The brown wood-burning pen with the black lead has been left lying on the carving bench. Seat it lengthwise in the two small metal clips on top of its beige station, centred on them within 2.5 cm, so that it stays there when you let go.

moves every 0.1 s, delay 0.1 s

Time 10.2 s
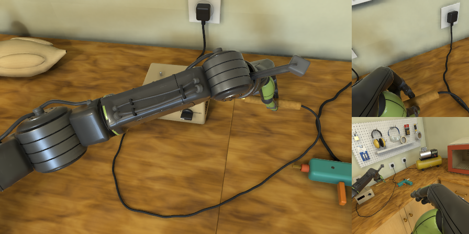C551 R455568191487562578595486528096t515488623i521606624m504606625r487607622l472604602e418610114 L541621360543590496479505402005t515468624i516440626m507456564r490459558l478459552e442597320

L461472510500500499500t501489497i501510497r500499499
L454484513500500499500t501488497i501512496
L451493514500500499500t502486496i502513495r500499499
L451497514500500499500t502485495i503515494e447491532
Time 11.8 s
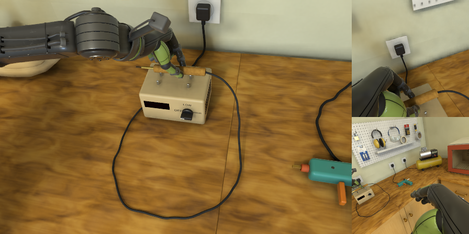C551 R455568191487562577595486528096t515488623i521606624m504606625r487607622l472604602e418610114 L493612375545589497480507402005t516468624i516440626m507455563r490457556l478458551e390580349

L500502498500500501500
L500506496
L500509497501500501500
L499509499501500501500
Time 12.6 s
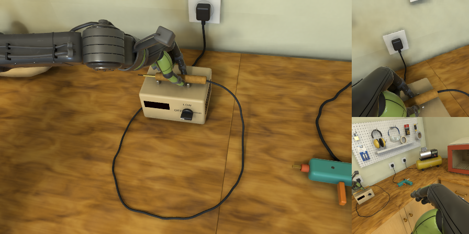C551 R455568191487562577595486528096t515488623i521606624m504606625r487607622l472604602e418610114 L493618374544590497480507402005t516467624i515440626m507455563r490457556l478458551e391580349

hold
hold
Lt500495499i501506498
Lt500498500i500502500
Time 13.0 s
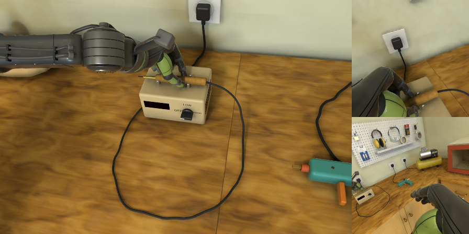C551 R455568191487562577595486528096t515488623i521606624m504606625r487607622l472604602e418610114 L493619374544590497480507402005t516467624i515440626m507455563r490457556l478458551e391580349

Lt500501500i500499500
Lt500503500i500497500
Lt500506500i500496500
Lt499511500i499490499m500500502r500500503l500501501
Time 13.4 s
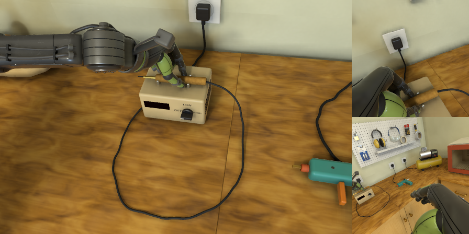C551 R455568191487562577595486528096t515488623i521606624m504606625r487607622l472604602e418610114 L493619374544590497480507402007t516468624i515438626m507455563r490457556l478458551e391580349

Lt499512500i500493499m500501507r500501504l500502505
Lt498510500m500500505r500502507l500501504
L499498499t498507500m500500506l500501502
L499493499t498505500m500500505r499500503l500500502
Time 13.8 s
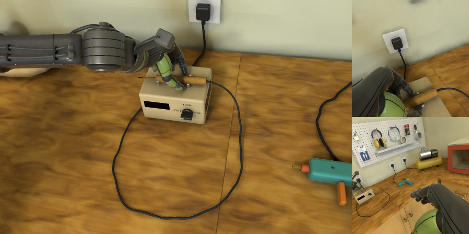C551 R455568191487562577595486528096t515488623i521606624m504606625r487607622l472604602e418610114 L493619374544590497480507402021t516478624i515429625m507456569r490459561l478460555e391580349

L498485498t498503500r500500502
L497476497t500497500r500500502e500502500
L494470495t501495500l500500502e499502500
L489467489t501495500e495498500
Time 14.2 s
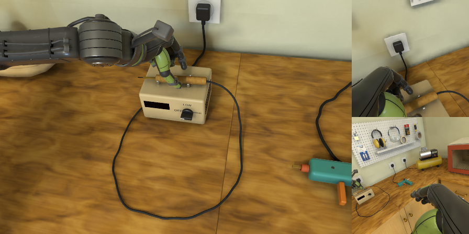C551 R455568191487562577595486528096t515488623i521606624m504606625r487607622l472604602e418610114 L493614374544590497480507402025t514482624i515429625m507456573r490459565l478460557e391580349

L483466484e489493500
L476469477r500501501l501500501e482490500
L471473472
L470477472l501501501
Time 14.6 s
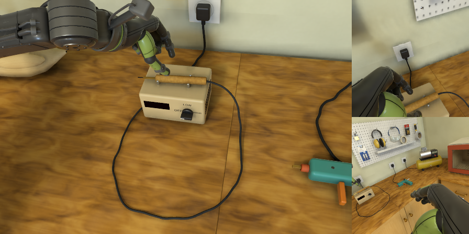C551 R455568191487562577595486528096t515488623i521606624m504606625r487607622l472604602e418610115 L486600367544590498480507402020t515477624i515429625m507456574r490460566l478460559e386578349

L472481474
L477484478
L482487482
L490492489
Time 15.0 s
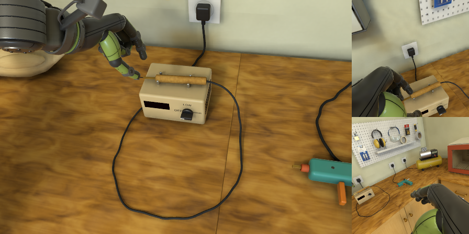C551 R455568191487562577595486528096t515488623i521606624m504606625r487607622l472604602e418610115 L474592356544590498480507402020t515477624i515429625m507456574r490460566l479461560e376574348

hold
hold
hold
hold
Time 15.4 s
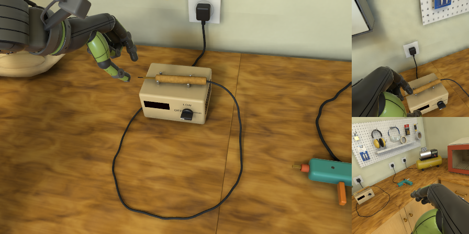C551 R455568191487562577595486528096t515488623i521606624m504606625r487607622l472604602e418610115 L471591354544590497480507402020t515477624i515429625m507456574r490460566l479461560e375573348

hold
hold
hold
hold
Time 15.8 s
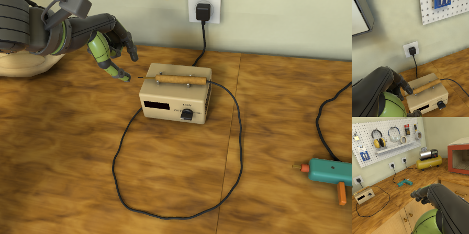C551 R455568191487562577595486528096t515488623i521606624m504606625r487607622l472604602e418610115 L471591354543590497480507402020t515477624i515429625m507456574r490460566l479461560e375573348

hold
hold
hold
hold
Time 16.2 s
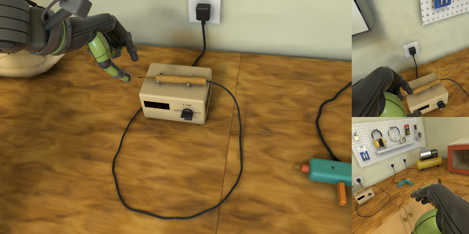C551 R455568191487562577595486528096t515488623i521606624m504606625r487607622l472604602e418610115 L471591354543590497480507402020t515477624i515429625m507456574r490460566l479461560e375573348

done
